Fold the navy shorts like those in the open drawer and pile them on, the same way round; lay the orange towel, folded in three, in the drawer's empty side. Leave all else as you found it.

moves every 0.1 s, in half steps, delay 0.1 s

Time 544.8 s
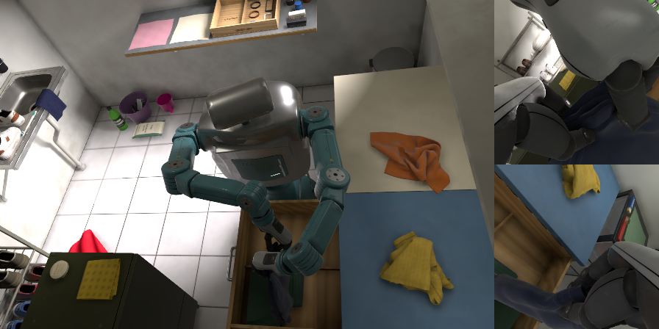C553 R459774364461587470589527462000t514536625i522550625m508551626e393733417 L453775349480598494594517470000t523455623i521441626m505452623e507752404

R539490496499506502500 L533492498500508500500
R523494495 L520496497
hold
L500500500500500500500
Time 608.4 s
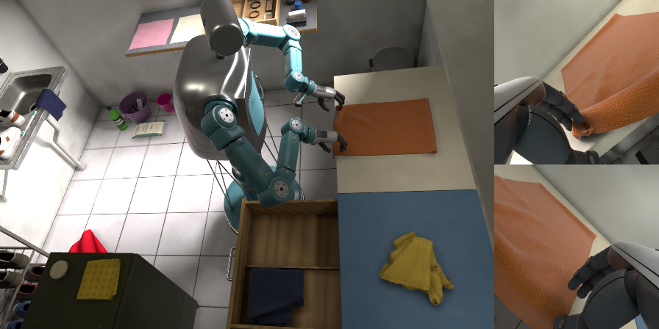C553 R516819487524597498597476491035t515522624i521572625m504572625e460778419 L522819542525597498404525509038t515478624i521426625m504424626e482778619

Lm501507499
Li499499500m501507499
Lm501507499
hold
Li500497501m501506499
R500494500t500499500i500501500m500501500 L500494500t500501500i500495501m501504499
R498484499e509488496 L497484501501500503500i500494501e509490500
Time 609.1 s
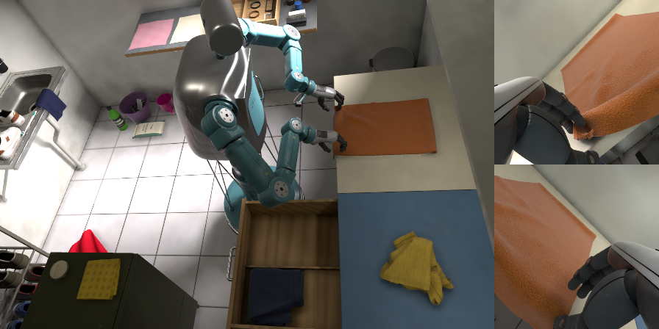C553 R516819487524597498597476491035t515522624i521572625m504572625e460778419 L522819542525597498404525509034t515478624i521430625m504428625e482778619

R499474497499500502500t500498500i500502500m500502500e512486495 L496474500t500502500i500492501m501502499e513486500
R499470497500500504500e511488497 L498470499501500503500
R500468500t500498500i500502500m500502500e512488499 L500468500501500503500t500502500i499491500m501502499
R500466500500500504500 L500466500500500504500i499492500m501502499
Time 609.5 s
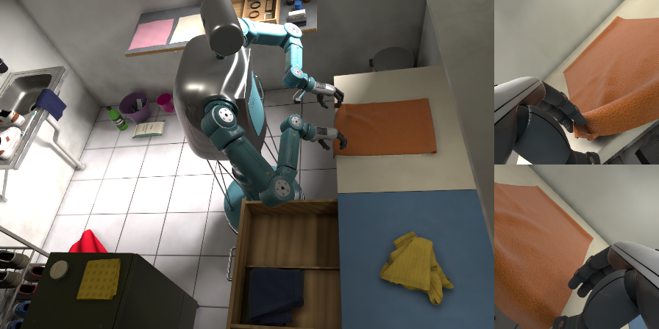C553 R516813486523597498597477491039t515520624i521574625m504574625e462775418 L521813542523597498403523509039t515480624i521427625m504425626e484775619

R509462500t500498500m500502500 L507462499500500504500i499491500
R519458499500502504500 L519458499500500504500t500501500
R531454497502502505500i500501500 L533454498500500504500t500501500i499492500m500503499
R544454494502502505500 L545452497502502505500
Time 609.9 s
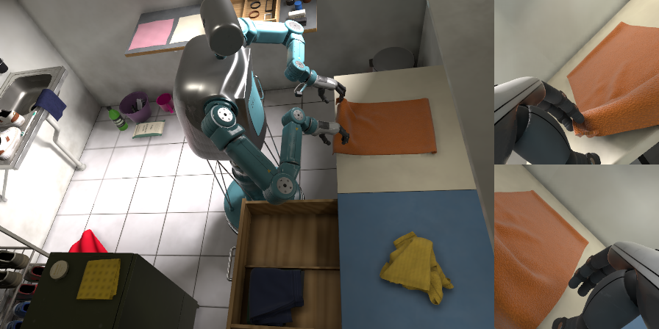C553 R519804486519598499598481490042t515518624i521575625m504576625e466772419 L525804542520598498402520509043t515481624i521423625m504423626e488771618

R551452494500502504500t500499500i500501500 L552452496502502505500t500501500
R556452494500500504500 L556452496500502504500e525464491
R558456493500500504500 L556456496500502504500i500498500m501503499e524464493
R557462492500502504500 L556460496e522468489
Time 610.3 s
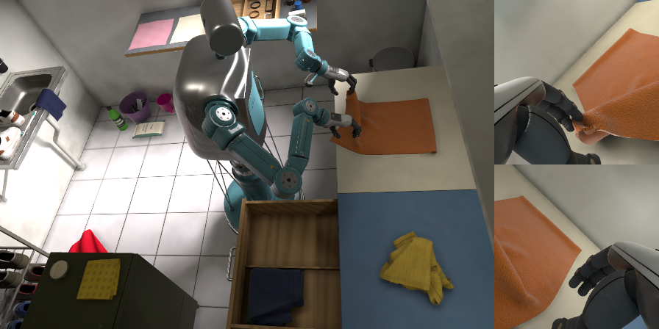C553 R531794484516599498598484490043t515518624i521576625m504576625e473766421 L536794541515599499402516511045t515482624i521419625m504425625e493764616

R556466494501502503500 L556466496501500503500i500500501
R557468495501502503500 L557468495500500504500i499501501m501501500
R560472494501500503500e526472514 L559472496i499502501
R563474493501500503500 L564472496499502502500i499503500
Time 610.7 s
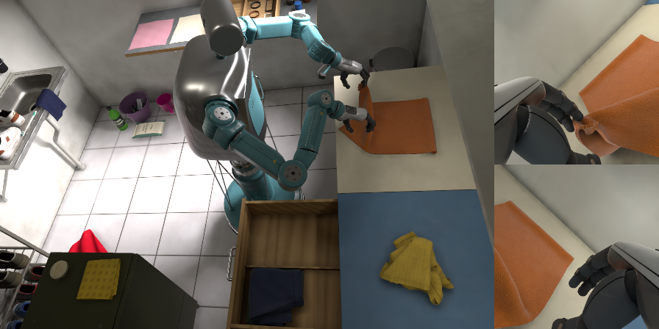C553 R542788483513599499598487488043t515518624i521576625m504576625e477762423 L547788540513599499401513511044t515482624i521420626m504426625e496760614

R566474492501502503500 L566474495499502502500m500499500
R568476492 L569476494499502502500i500503499
R571480491502500501500 L572480493i500503499
R574482490500500500500 L574482494502500501500i500504499m500497500
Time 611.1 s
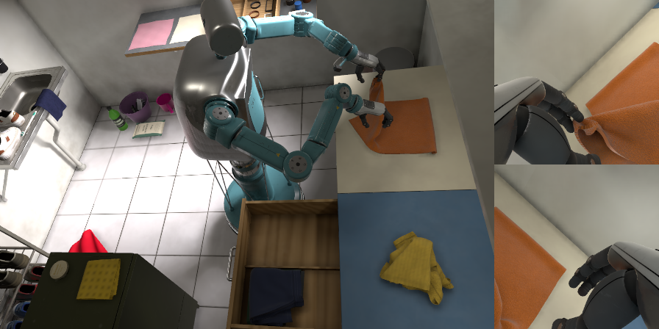C553 R558783481510599499599490488043t515518624i521576625m504576625e484756429 L563783539510599499401510513043t515482624i521422626m504427624e501754607

R558486493500500500500 L557486495
R529492497500500500500 L528494499500500500500m500496501e507486488
L506498501i499503500
Lm501496501
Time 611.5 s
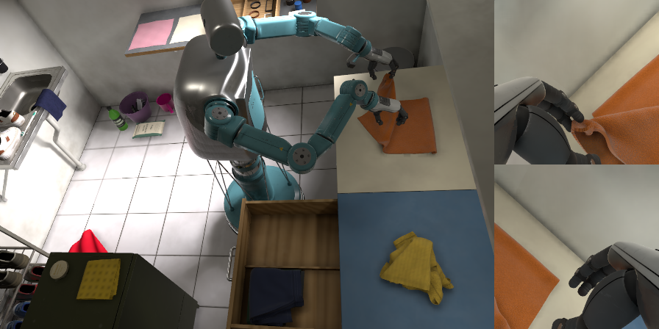C553 R566781480509600499599491488043t515518624i521576625m504576625e487754433 L571781539509600499401509513043t515482624i521423625m504425625e503751602

Li499503500
hold
hold
R500502500
Lm500496501
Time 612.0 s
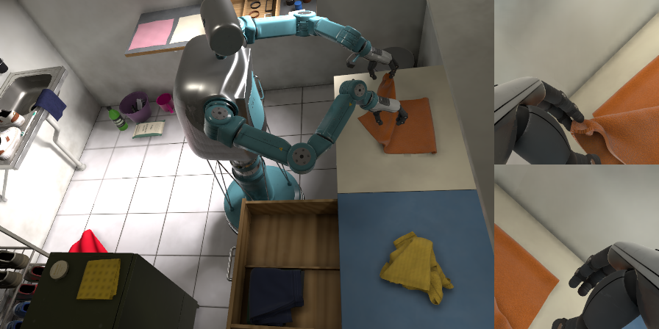C553 R565781480510600499599490488043t515518624i521576625m504576625e487754433 L571781539510600499401510513043t515482624i521423626m504424625e503751603

Li499504499
hold
hold
hold
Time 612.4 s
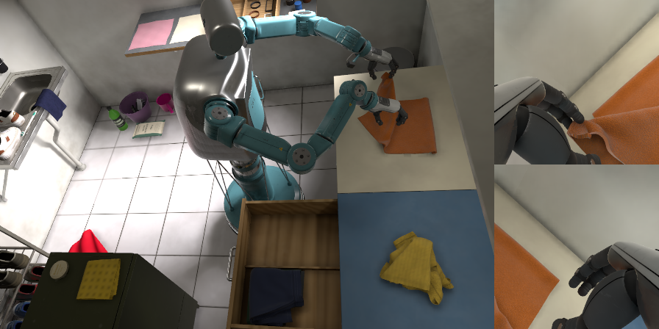C553 R565781480510600499599490488043t515518624i521576625m504576625e487754433 L571781539510600499401510513043t515482624i521425625m504422626e503751603

R502504501 L500504500m501500500e499512497
R503518499e502534508 L501518498i500500501m500501500e500540491
R503536499e504568514 L503536499i500499501e500568487
R502552501e503584515 L503550499m500502500e501584485
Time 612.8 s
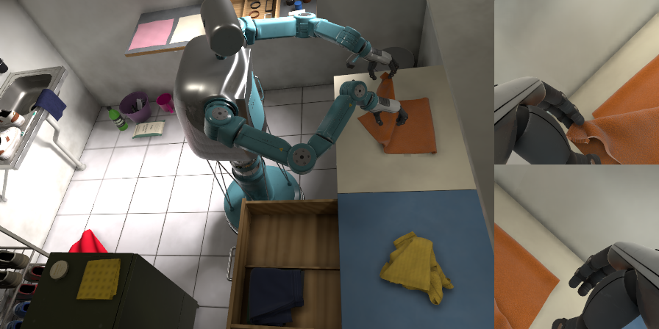C553 R566783480510599499599490488043t515518624i521576625m504576625e487757433 L570782539510599499401510513043t515482624i521427625m505421626e503755602

R502558501499500502500e502586517 L501556498i500498500e499588486
R500550500e504576514 L500550500500500500500i500498500m500503499e502576488
R500544500e506568510 L500544500i501497500e505568491
R500540500e507566508 L500540500m500503499e506566489
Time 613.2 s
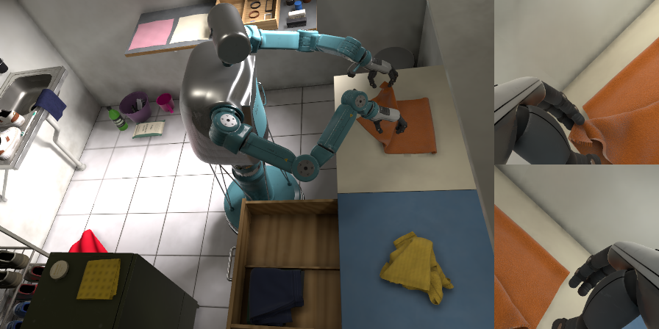C553 R566795480509600499599491488043t515518624i521576625m504576625e488778437 L571795538510600499401510513043t515482624i521426625m504422626e503776599

R500540500e506566510 L500542500i501497500e504568488
R497536501e506564510 L500538500i500498500e505566487
R497530501e508564514 L498530499i500499500e506564485
R500520500501500498500e509558516 L497518501i500501500m500499500e507556483
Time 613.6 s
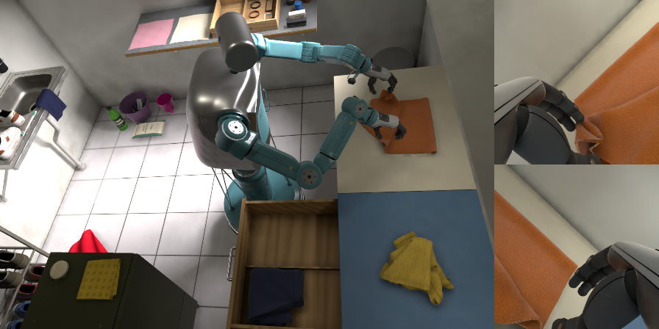C553 R566803480509600499599491488043t515518624i521576625m504576625e489792439 L571803539510600499401510512043t515482624i522423625m504425625e504790596

R500506500e505534516 Le502534483
L500498500
hold
hold
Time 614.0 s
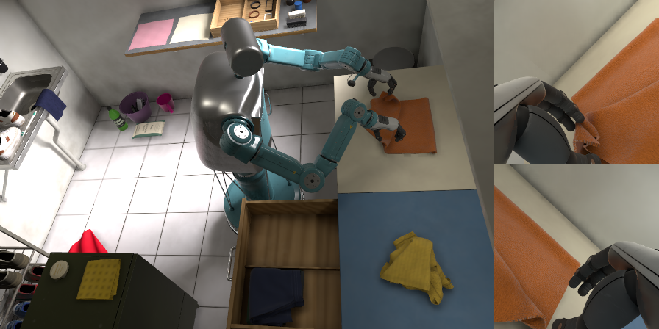C553 R565804480510599500599490488043t515518624i521576625m504576625e490796441 L571804539510600499401510512043t515482624i522424625m504424625e504794594

hold
hold
hold
hold
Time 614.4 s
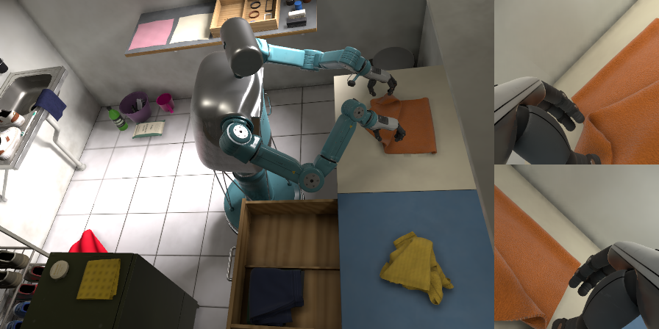C553 R566805480510600500599490488043t515518624i521576625m504576625e490796441 L571805539510600499401510512043t515482624i522424625m504424625e504794594

hold
hold
hold
hold
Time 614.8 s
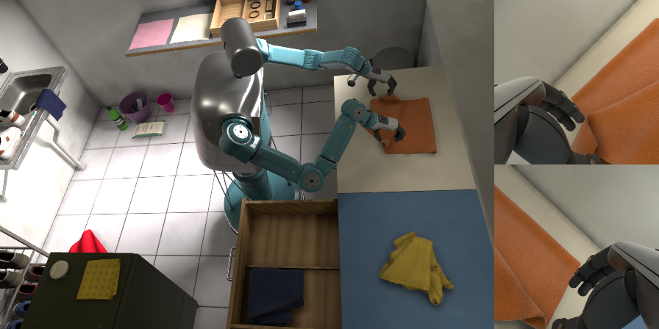C553 R566805480510600500599490488043t515518624i521576625m504576625e490796441 L571805539510600499401510512043t515482624i522424625m504424625e504794594

hold
hold
hold
hold
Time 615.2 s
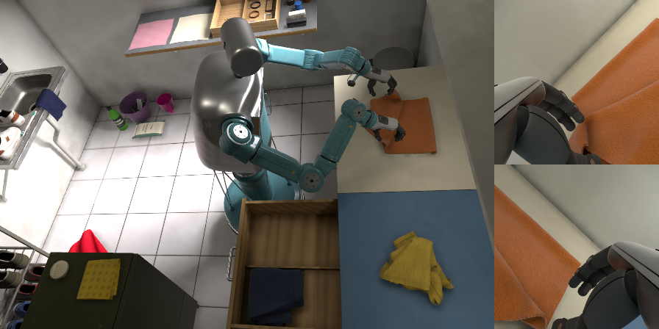C553 R566805480510600500599490488043t515518624i521576625m504576625e490796441 L571805539510600499401510512043t515482624i522424625m504424625e504794594

hold
hold
hold
hold
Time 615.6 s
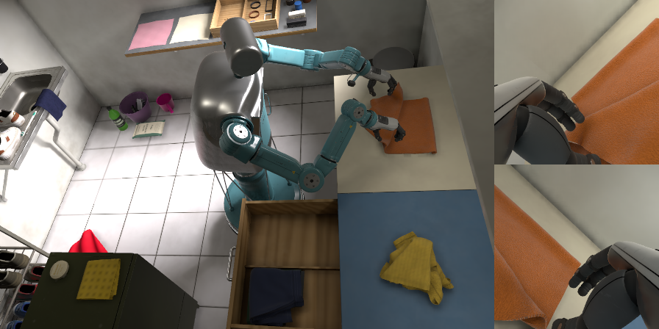C553 R566805480510600500599490488043t515518624i521576625m504576625e490796441 L571805539510600499401510512043t515482624i522424625m504424625e504794594

hold
hold
hold
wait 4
L512502507500504500500t501498500i499502500
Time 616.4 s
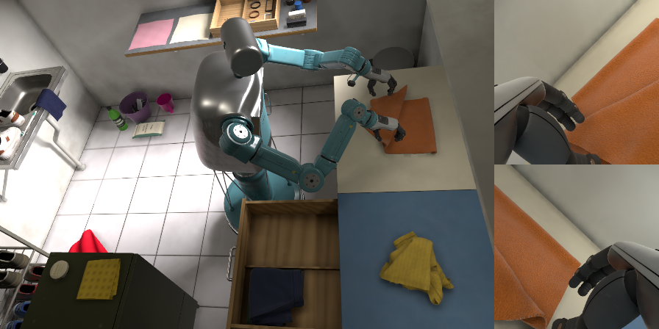C553 R566805480510600500599490488043t515518624i521576625m504576625e490796441 L571805539510600499401510512043t515482624i522424625m504424625e504794594

L526506514501508503500t501494500i499504500m500502500
L536508522502512505500t500499500i500501500m500501500
L540510522501516507500t500494499i500504499m500503499
L540510522501516507500t499500500i500501500m500502500
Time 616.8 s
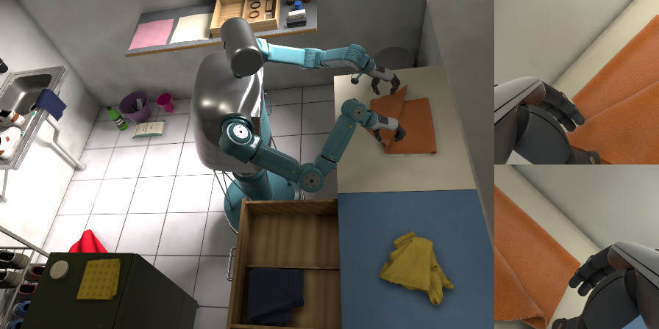C553 R566805480510600500599490488043t515518624i521576625m504576625e490796441 L575806541507600499402507518038t515479624i521427625m504425625e505793595

L539512521501516507500t500498500i500502500m500501500
L535514519502514505500t501493499i500505499m500502500
L532514517500512504500t500499500i500502500m500504500
L529516513501510503500t500498500i500502500m500501500
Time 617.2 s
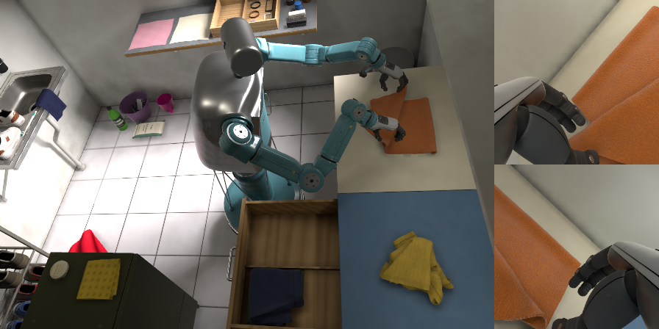C553 R566805480510600499599490488043t515518624i521576625m504576625e490796441 L584809546501600500405501530030t515474623i521431625m504427625e508788595

L527516513501506503500t500502501i500499501m500501501
L524518511500504500500t500500501
L521518511t500494499i500504499m500503499
L518520510t500499500i500501500m500501500
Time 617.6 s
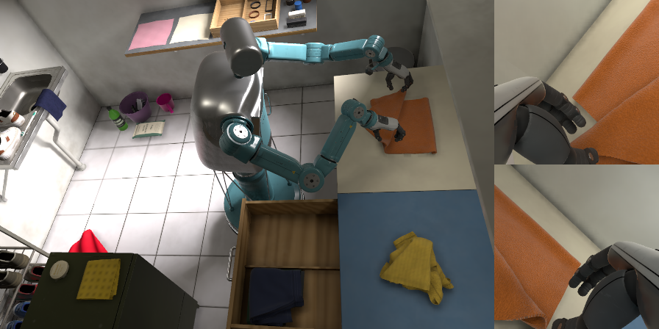C553 R566805480510600499599490488043t515518624i521576625m504576625e490796441 L589812548499600500406499535031t515475624i521430625m504428626e509786594

L515520506500498500500t500495499i500504499m500502499
L512520504t500503501i500499501m500501501
L510516503
L505510503
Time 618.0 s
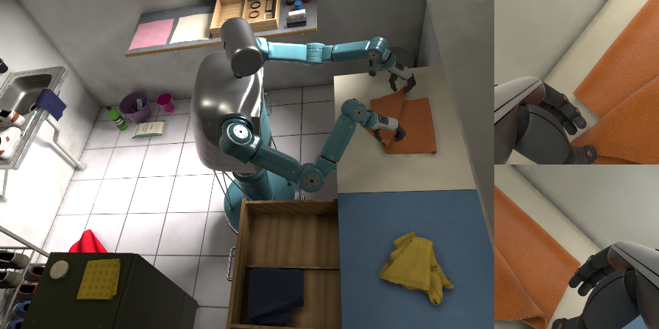C553 R566805480510600500599490488043t515518624i521576625m504576625e490796441 L593817550500600500406500534026t515472624i521433625m504431625e509786592

Lm500501500
hold
hold
L500502500
L500508500501498498500
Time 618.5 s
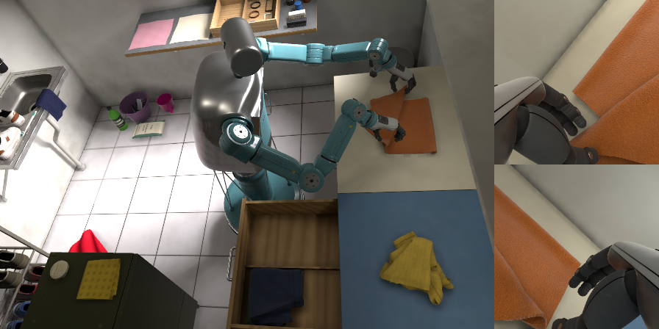C553 R566805480510600500599490488043t515518624i521576625m504576625e490796441 L593817550500600500406500534028t515475625i521432626m504432626e509786592

L499512502
L499512502
L500512500
L500512500
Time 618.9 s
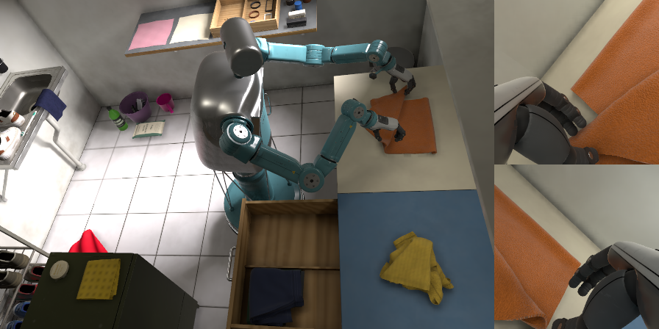C553 R566805480510600500599490488043t515518624i521576625m504576625e490796441 L593820550501600500406501533028t515475625i521432626m504432626e508787593

L500510500
L500508500
L500508500
L500510500
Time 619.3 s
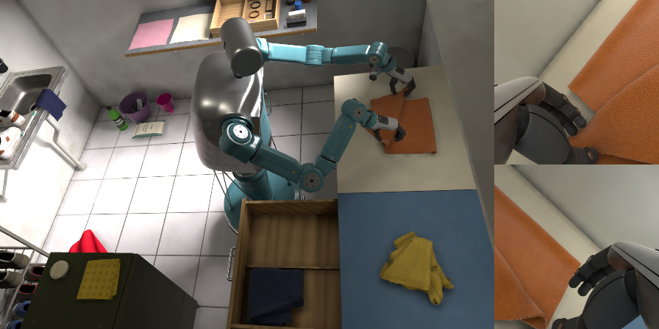C553 R566805480510600500599490488043t515518624i521576625m504576625e490796441 L593822550501600500406500533028t515475625i521432626m504432626e508788592

L500510500
hold
L500500500
hold
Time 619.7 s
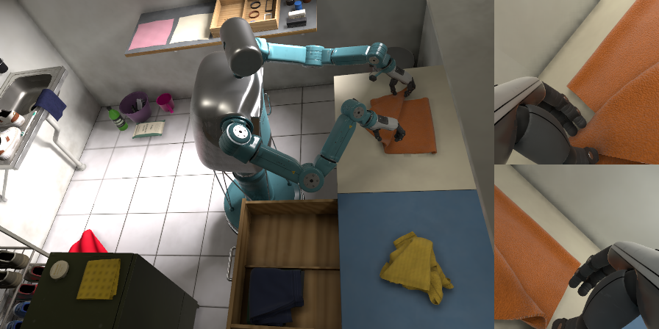C553 R566805480510600500599490488043t515518624i521576625m504576625e490796441 L593822550501600500406501533028t515475625i521432626m504432625e508788592

Lm500499500
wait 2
Lt499500499i500500499
hold
L500504500
hold
Lt501493499i500504499m500502499
L500504500t502485497i500509498m500505499
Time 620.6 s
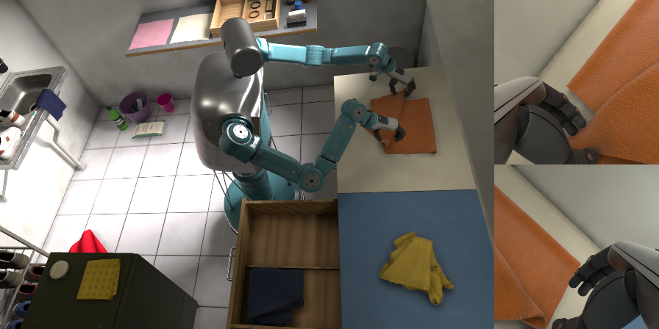C553 R566805480510600500599490488043t515518624i521576625m504576625e490796441 L593822550501600500406501533028t515474624i521432625m504432625e508788592

Lt502482495i500511497m500506498
L500504500t501486496i500509498m500505499
Lt500493498m500504499
Lt500498500i500502500m500502500
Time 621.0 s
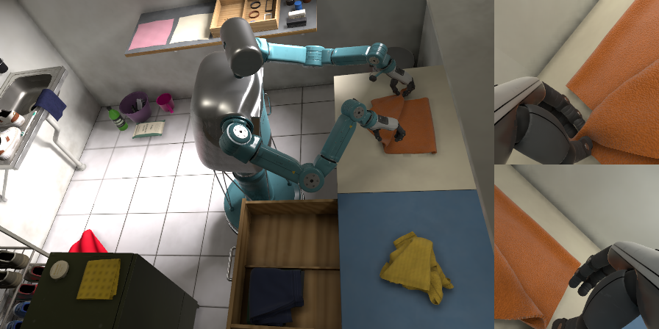C553 R566805480510600500599490488043t515518624i521576625m504576625e490796441 L593823550501600500406501533007t517461621i521440623m504437623e508788592

L500504500t499501501i500501501m500501501
Lt499503501i500499501
Lt499504502m500500501
L500506500
Lt499504502i500498501
Lt499504501i500497501m500498501
Lt500499500i499500500m500500501
Lt500493498i500505499m500502500
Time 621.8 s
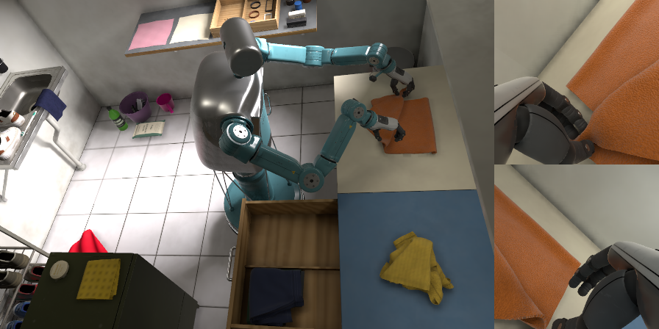C553 R566805480510600500599490488043t515518624i521576625m504576625e490796441 L593823550501600500406501533012t516465623i521438625m504438624e508788592

Lt501486496i500509497m500504499
Lt501485494i500510496m500505498
L499504502t501486495i499509497m500505498
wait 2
L499506502t501487495i500509497
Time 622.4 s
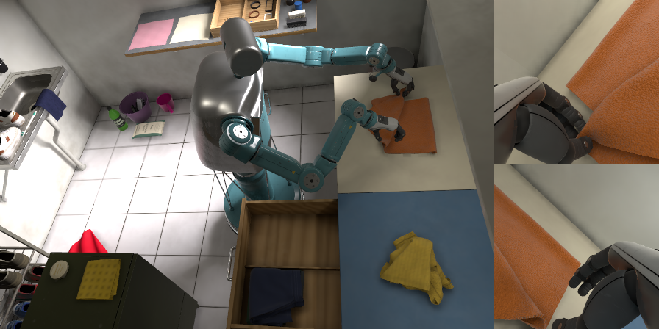C553 R566805480510600500599490488043t515518624i521576625m504576625e490796441 L593823550501600500406501533005t516461622i521441624m504440624e508788592

hold
Lm501505499
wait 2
Li499510497
hold
Lt501486495
Lm500505498
hold
Li499510496m500506498
L500498500500500500500
L500492500
L499486502499500502500t501485494
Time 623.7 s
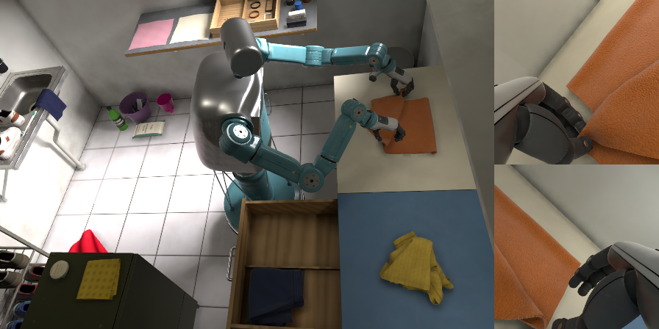C553 R566805480510600500599490488043t515518624i521576625m504576625e490796441 L593822550501600500406501533005t516461623i520442624m504441625e508788592

L497478501
L496470500499500502500
L494466499
L491464500
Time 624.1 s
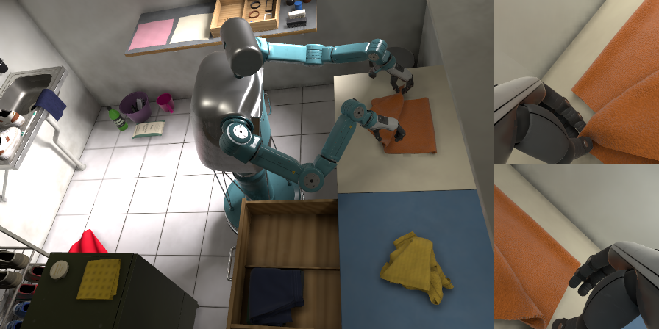C553 R566805480510600500599490488043t515518624i521576625m504576625e490796441 L592816550500600500406500533004t516461623i520442624m504441625e509786593

L487464500
L483462498499498497500
L475458496498494495500
L467456494498492492500
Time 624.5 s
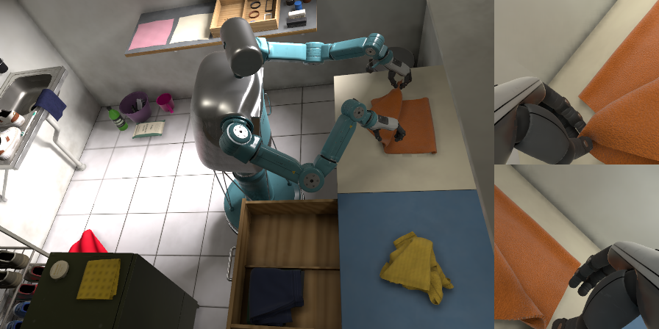C553 R566805480510600500599490488043t515518624i521576625m504576625e490796441 L588808550502600499405502531004t516461623i520442624m504441625e508786595

L458456493497490489500
L452458492496488486500
L448462490496486486500
L447468489498486487500
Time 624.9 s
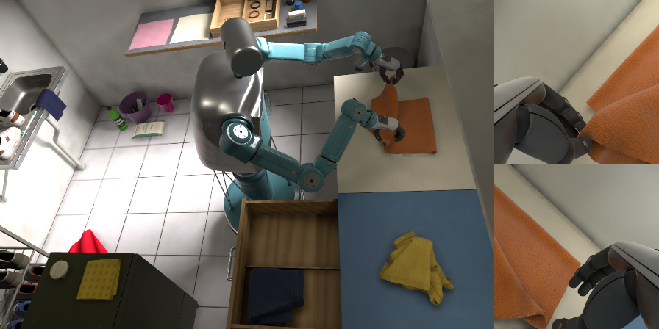C553 R566805480510600500599490488043t515518624i521576625m504576625e490796441 L579799548512599497403513523004t515460623i520442624m504440625e505791600

L446480491497484489500
L446488491497482489500
L446496491499482490500
L446502491499484493500
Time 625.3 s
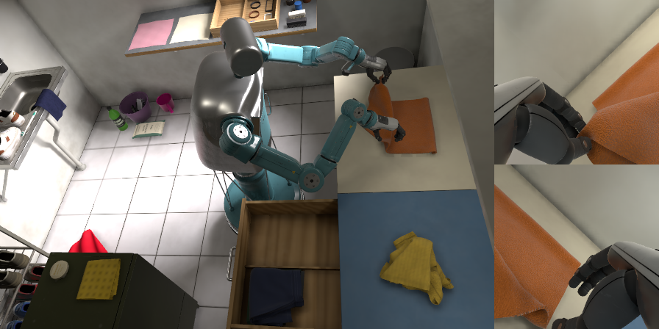C553 R566805480510600500599490488043t515518624i521576625m504576625e490796441 L567795546521598497403522510004t515460623i520442624m504440625e502796601

L444508490500484496500
L444510490502484496500e492516493
L441512491501484498500e493514492
L443512492500484500500
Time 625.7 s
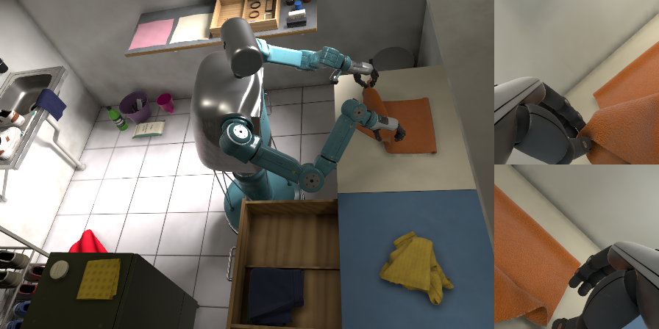C553 R566805480510600500599490488043t515518624i521576625m504576625e490796441 L555797544525597500403525499004t514460622i520442624m504440625e500800600

L447514492502486501500
L451512485500490500500t503486495e506490501
L459512487500492500500e539416550
L468516501501490503500e545394561
